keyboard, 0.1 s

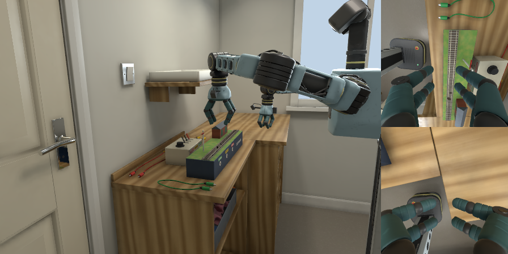R 401 351 1494, -3 100 2, 53 0 85, 23, tips 19 -20 109, 19 19 109, -19 19 109, -19 -19 109. L 108 208 1057, 1 100 5, -93 0 37, 40, tips 19 28 131, 19 -28 131, -19 -28 131, -19 28 131. Base. Camera 418, -1 21 98, 100 3 0

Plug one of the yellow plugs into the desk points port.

B 14 1 0.0
